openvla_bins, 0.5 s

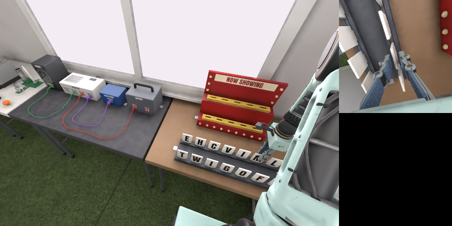R 440 199 718, 0 68 74, 32 -70 64, 20. Base. Camera 750, 0 -68 -74

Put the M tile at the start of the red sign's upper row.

128 128 128 128 128 128 0 128 128 128
